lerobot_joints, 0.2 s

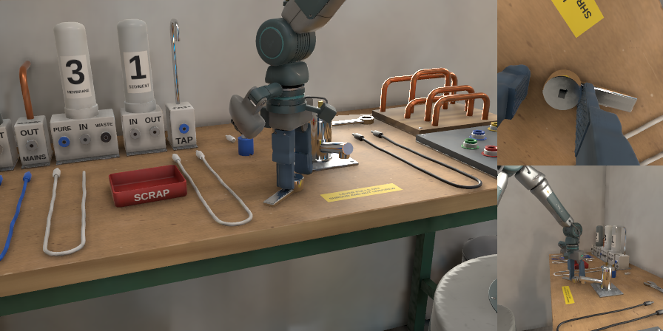R joints -37 17 118 0 45 -8, 388 269 25, -1 0 -100, -71 70 0, 54. Torso joints 68. Camera -399 479 360, 92 -16 -35, -19 -98 -3
{"j1.pos": -36.9, "j2.pos": 16.7, "j3.pos": 118.4, "j4.pos": 0.1, "j5.pos": 45.1, "j6.pos": -8.5, "grip.pos": 60, "t1.pos": 68.5}

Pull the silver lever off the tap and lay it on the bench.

{"j1.pos": -37.2, "j2.pos": 15.6, "j3.pos": 118.0, "j4.pos": 0.1, "j5.pos": 46.6, "j6.pos": -8.2, "grip.pos": 60, "t1.pos": 68.5}
